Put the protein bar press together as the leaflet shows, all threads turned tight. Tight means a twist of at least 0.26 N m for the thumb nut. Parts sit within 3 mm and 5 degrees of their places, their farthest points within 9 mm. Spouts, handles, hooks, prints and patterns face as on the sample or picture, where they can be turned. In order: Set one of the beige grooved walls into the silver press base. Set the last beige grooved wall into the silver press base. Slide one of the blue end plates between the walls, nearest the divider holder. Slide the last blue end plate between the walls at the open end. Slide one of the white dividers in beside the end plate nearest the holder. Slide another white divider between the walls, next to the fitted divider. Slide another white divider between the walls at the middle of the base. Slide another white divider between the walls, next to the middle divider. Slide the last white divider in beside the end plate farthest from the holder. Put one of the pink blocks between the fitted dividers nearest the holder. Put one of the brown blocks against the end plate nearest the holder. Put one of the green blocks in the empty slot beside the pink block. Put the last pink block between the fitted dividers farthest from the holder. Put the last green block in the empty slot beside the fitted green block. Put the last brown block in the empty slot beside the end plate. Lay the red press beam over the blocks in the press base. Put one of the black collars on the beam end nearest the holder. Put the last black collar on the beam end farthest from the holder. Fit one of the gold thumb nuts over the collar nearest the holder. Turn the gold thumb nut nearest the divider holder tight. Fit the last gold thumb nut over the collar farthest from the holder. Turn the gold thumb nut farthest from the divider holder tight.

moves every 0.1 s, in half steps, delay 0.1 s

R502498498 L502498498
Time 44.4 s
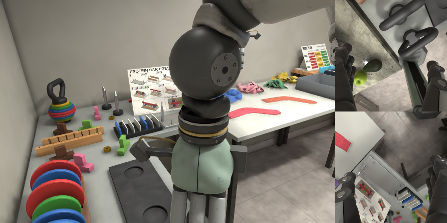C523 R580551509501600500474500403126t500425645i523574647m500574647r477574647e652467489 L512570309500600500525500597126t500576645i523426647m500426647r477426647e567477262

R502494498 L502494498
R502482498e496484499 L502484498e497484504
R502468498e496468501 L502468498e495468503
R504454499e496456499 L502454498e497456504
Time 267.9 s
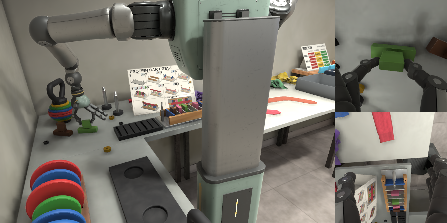C523 R595571576500600500541500409126t500425645i523574647m500574647r477574647e652473536 L390620511507600499400507494037t500529645i523398630m500474647r477398629e398505451

Lt500467485i500508507m500547472r500506505
Lt500466485m500547473r500506505
Lt500467486i500506505r500506505
Li500507505r500507505
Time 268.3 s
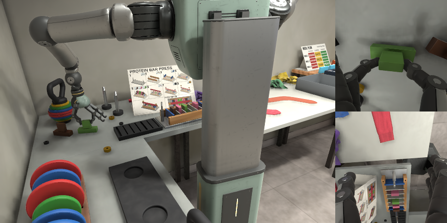C523 R595571576500600500541500409126t500425645i523574647m500574647r477574647e652473536 L390620511507600499400507494035t500528644i523406636m500475646r477404635e398505451

Li500505503
L502490498
L504478499r500504502
L520470505500504500500i500497498r500505503
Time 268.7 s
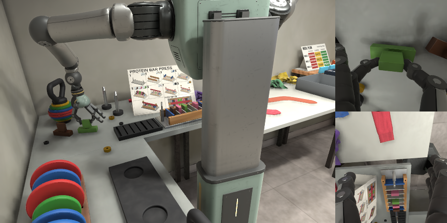C523 R595571576500600500541500409126t500425645i523574647m500574647r477574647e652473536 L390619511507600499400507495035t500528644i523415642m500475646r477411640e398505451

L548468515500512500500
L575468527500516500500r500505503
L594468536500520500500
L604470537500522500500
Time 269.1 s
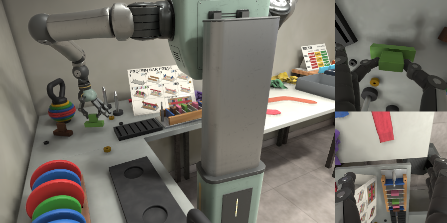C523 R595571576500600500541500409126t500425645i523574647m500574647r477574647e652473536 L402613515506600499400507503035t500528644i523415642m500475646r477417643e398503451

L604472537500522500500e508486554
L600474535500522500500
L602472537500524500500
L602474537500522498500
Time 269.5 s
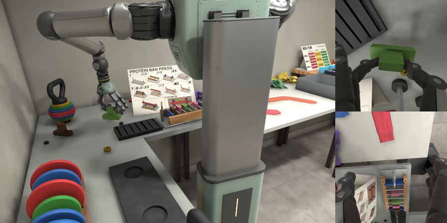C523 R595571576500600500541500409126t500425645i523574647m500574647r477574647e652474536 L424607524506600498402506521035t500528644i523414642m500475646r477418644e400501461

L602474537500522498500
L604474535500522500500e533488580
L602474533500522500500e537482580
L602474533500524498500
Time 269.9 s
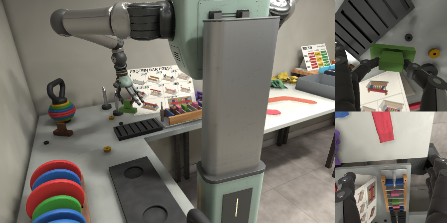C523 R595571576500600500541500409126t500425645i523574647m500574647r477574647e652473536 L446602533505600497407506537035t500528644i523414642m500475646r477418644e405499476

L602476533500524498500
L605476531500524498500
L603476529500524500500
L603476525500524500500
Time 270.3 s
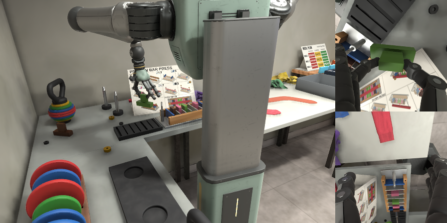C523 R595571576500600500541500409126t500425645i523574647m500574647r477574647e652473536 L468597541506600496415507553035t500528644i523414642m500475646r477418644e414497493

L604478519500524498500e571484569
L609480514500526498500e581472568
L608484508502528500500e584470563
L607490503502528500500e589484557
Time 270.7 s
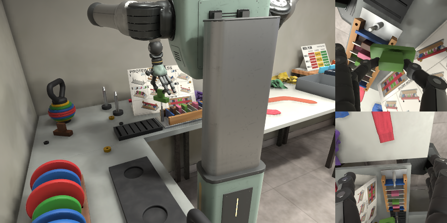C523 R595571576500600500541500409126t500425645i523574647m500574647r477574647e652473536 L491593545505600495427507568035t500528644i523414642m500475646r477418644e430493508

L609494502500530498500e588494551
L609500500500532498500
L606506497500532498500
L596516496500528498500
